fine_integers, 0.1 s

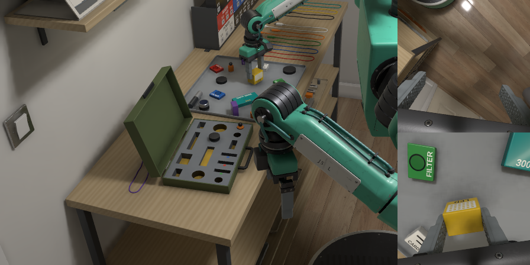R 478 -491 47, 0 0 -100, 63 78 0, 49. L 342 490 343, -1 0 -100, -30 96 0, 110. Base. Camera 295 1333 1118, 18 -79 -59, -98 -16 -10
47779,-49082,4665,-10498,-29591,13,4894,34225,48953,34338,4703,-31007,-41,11000,0,0,0

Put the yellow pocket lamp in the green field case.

48621,-46607,8180,-10237,-29674,13,3896,34187,48967,34350,4704,-31010,-39,11000,-4,-4,-2
